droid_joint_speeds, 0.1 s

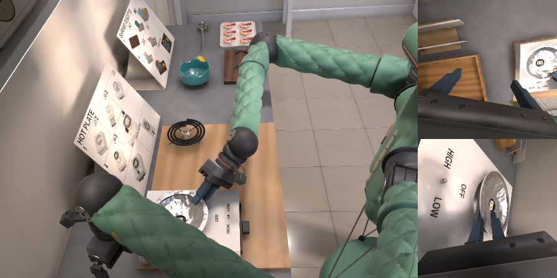R joints 94 6 -89 111 -129 56 -29, 607 380 106, 40 68 -62, 33 52 79, 16. L joints -1 111 15 95 111 -100 10, 608 706 287, 0 0 -100, 0 -100 0, 110. Torso joints 490. Camera 210 1043 1053, 34 -65 -68, -91 -40 -7

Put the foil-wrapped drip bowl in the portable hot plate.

[0.00, 0.07, 0.01, 0.11, -0.02, 0.03, 0.03, 0.85, 0.00, 0.00, 0.00, 0.00, 0.00, 0.00, 0.00, 0.00, 0.000]
